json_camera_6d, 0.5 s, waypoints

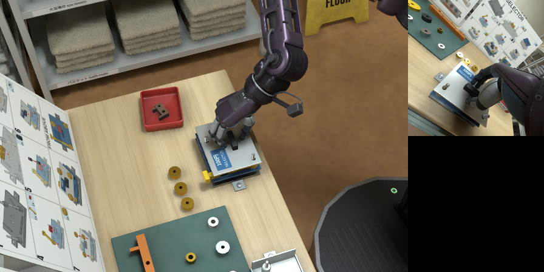R 56 5 1241, -3 60 80, -95 24 -21, 27, tips 13 19 104, 20 59 105, 6 59 106, -8 34 52, -18 33 47. Base. Camera 1923, -3 -58 -81
{"arm": {"position": [0.056, 0.005, 1.241], "rotation": [0.318, 0.760, -0.567, -0.948, 0.239, -0.212], "gripper": 0.027, "thumb": [0.013, 0.019, 0.104], "index": [0.020, 0.059, 0.105], "middle": [0.006, 0.059, 0.106], "ring": [-0.008, 0.034, 0.052], "little": [-0.018, 0.033, 0.047]}, "base": [0.000, 0.000, 0.000]}

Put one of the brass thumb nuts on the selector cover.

{"arm": {"position": [0.009, 0.000, 1.202], "rotation": [0.355, 0.753, -0.555, -0.935, 0.281, -0.217], "gripper": 0.025, "thumb": [0.013, 0.021, 0.105], "index": [0.021, 0.059, 0.105], "middle": [0.006, 0.058, 0.106], "ring": [-0.008, 0.034, 0.055], "little": [-0.018, 0.033, 0.050]}, "base": [0.000, 0.000, 0.000]}
